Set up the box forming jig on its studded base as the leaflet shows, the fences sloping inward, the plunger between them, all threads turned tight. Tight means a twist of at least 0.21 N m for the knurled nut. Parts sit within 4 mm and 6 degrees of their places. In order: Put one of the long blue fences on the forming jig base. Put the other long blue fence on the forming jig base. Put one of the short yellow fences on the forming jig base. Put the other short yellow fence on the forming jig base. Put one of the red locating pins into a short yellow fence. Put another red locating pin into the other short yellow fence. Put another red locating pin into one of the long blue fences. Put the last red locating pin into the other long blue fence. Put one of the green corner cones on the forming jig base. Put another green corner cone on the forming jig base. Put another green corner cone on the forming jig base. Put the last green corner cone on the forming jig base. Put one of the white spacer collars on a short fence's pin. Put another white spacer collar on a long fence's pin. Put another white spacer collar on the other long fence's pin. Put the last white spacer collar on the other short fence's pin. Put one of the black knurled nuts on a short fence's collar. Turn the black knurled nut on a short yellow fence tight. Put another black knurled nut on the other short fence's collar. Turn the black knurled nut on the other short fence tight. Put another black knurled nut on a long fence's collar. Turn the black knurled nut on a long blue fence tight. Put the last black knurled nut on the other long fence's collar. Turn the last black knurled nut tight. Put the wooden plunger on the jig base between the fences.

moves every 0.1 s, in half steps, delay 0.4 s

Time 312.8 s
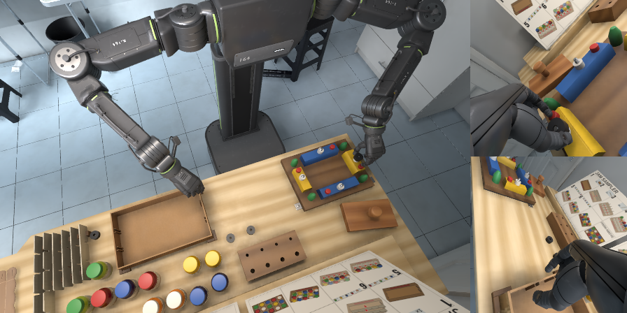C564 R469693318500600500585500447019t513517604i513562606m505536562r492534556l482533550e401617376 L616701347499600500480500598025t524489605i513440606m505464562r491467556l482467550e646627429

L462500504t501500501
Lt504504501
L492498500
Lt504502500
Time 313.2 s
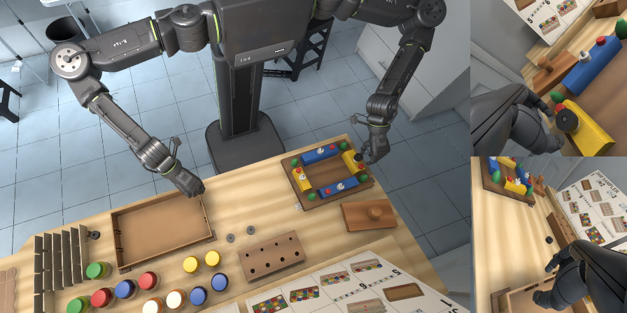C564 R470693318500600500585500447019t513517604i513562606m505536562r492534556l482533550e401617375 L619702349500600499480501598016t511481604i513440606m505464562r491467556l482467550e647626433

hold
Lt501500500
Lt499500500
hold
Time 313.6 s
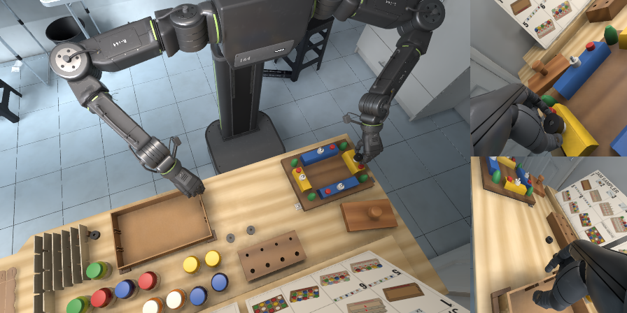C564 R469693318500600500585500447019t513517604i513562606m505536562r492534556l482533550e401617375 L614702349500600499480501598017t511482604i513440606m505464562r491467556l482467550e646627431

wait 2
L501500502t500495500i500506500
L501502502
Lt500498500i500501500
Lt501483495i502518494m500500499r500500499l500500499
Lt504467486i506533484m500500497r500500497l501500498
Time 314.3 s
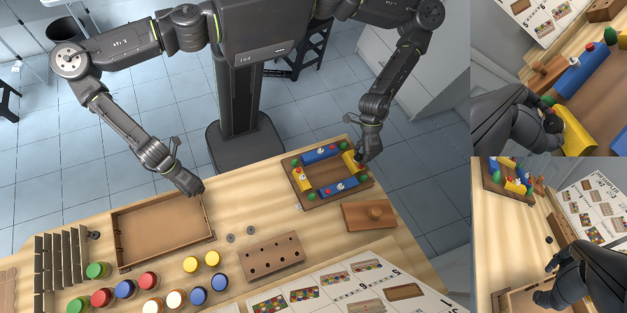C564 R469693318500600500585500447019t513517604i513562606m505536562r492534556l482533550e401617375 L614702349500600499480501598018t513482604i513440606m505464562r491467556l482467550e646627431

L499500502500502500500t506457476i509542473
L499500502500516500500m500500497r500500497l501499498
L499498502500532500500t504458476i510542473m500500497l501500498
L498498501500544500500t503459477r500500498l500500498
L498498499500548500500t501460477m500500497r500500498l500500498e504476499
L500498500500548500500
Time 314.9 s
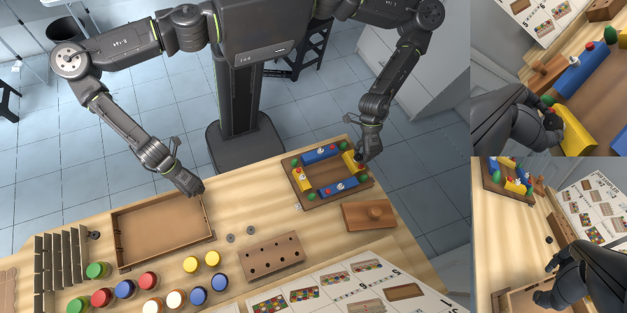C564 R469693318500600500585500447019t513517604i513562606m505536562r492534556l482533550e401617375 L614702349500600499481501598012t515478604i512443605m505463560r492467553l482467548e646627431

L502498499500546500500i509543473m500500498r500500498l500499498
L502498499500542500500t499462478m500500498r500499498
L500498500500540500500
L500498500500538500500
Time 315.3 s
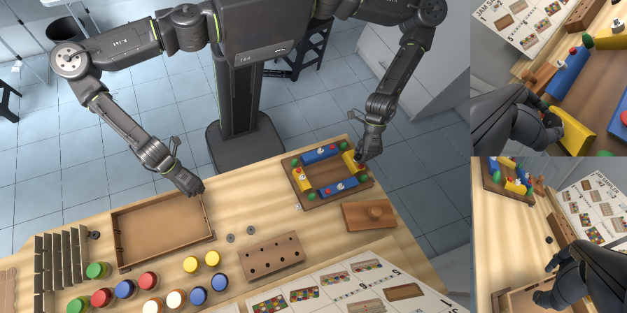C564 R469693318500600500585500447019t513517604i513562606m505536562r492534556l482533550e401617375 L614702350500600500506500600010t517475604i512442605m505463556r492467551l482467545e647625432

L499498498498536501500t495463478i509544472m500499499r500499499l500499499
L499498498498534499500
L500498500499534498500
L499498498500528500500
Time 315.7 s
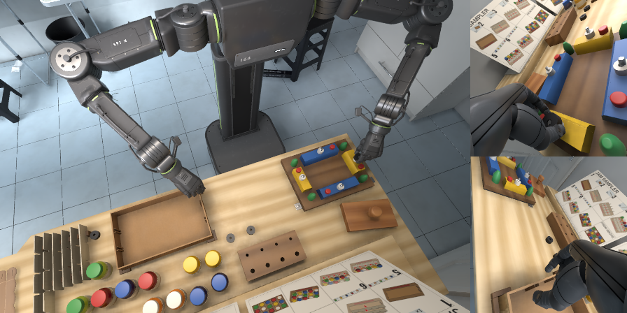C564 R469693318500600500585500447019t513517604i513562606m505536562r492534556l482533550e401617375 L614702350500600500531500595009t520474603i512442604m505463554r492466549l482466544e647621431

L499498498500520500500t493463479r500499499
L499498498500516500500
L500498500500514500500
L499498498500514500500t491464478
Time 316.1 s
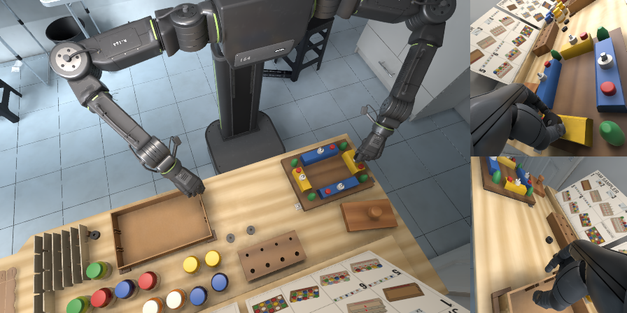C564 R469693318500600500585500447019t513517604i513562606m505536562r492534556l482533550e401617375 L614702350500600500550500587009t521474603i512442604m505462553r492465548l482465543e647619428

L499498498500512500500
L499498498500512500500t490464478i508544471
L499498498500514500500
L499498498500514500500
